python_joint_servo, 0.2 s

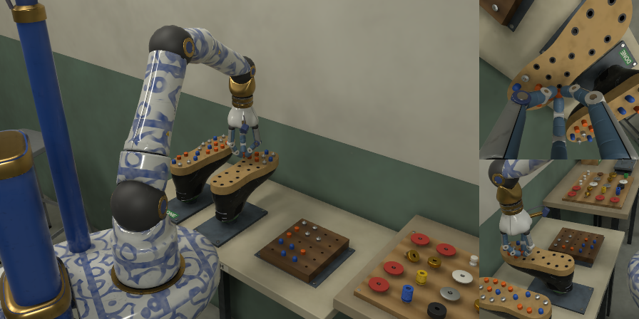R joints -50 34 -14 88 9 60 -94, 451 327 191, -1 -1 -100, -61 79 0, 8, tips 0 -12 146, 10 5 146, -11 6 146. Torso joints 536. Base. Camera -112 -859 862, 37 80 -47, 90 -43 -2
arm.servo_j([-0.871, 0.594, -0.250, 1.531, 0.159, 1.046, -1.643])
arm.gripper.move(0.008)
arm.move_thumb(0.000, -0.012, 0.146)
arm.move_index(0.010, 0.005, 0.146)
arm.move_middle(-0.011, 0.006, 0.146)
torso.move(0.536)
base.move(0.000, 0.000, 0.000)

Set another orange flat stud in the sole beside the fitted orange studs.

arm.servo_j([-0.868, 0.610, -0.243, 1.542, 0.162, 1.017, -1.644])
arm.gripper.move(0.000)
arm.move_thumb(0.000, -0.005, 0.142)
arm.move_index(0.001, -0.001, 0.141)
arm.move_middle(-0.002, 0.001, 0.141)
